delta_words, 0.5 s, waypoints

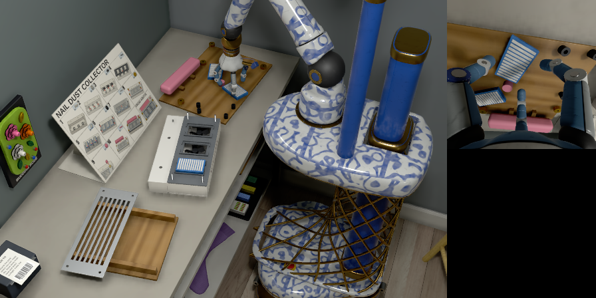R 12 1409 1745, 0 100 1, -77 1 -63, 79, tips 0 -57 147, 37 22 147, -38 22 147. Base. Camera 1462, -1 71 71, 100 1 0

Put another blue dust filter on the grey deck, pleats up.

R right 1 down 25 near 3 tipaway 0 open 1t500499500i500500500m500500500 B500500500
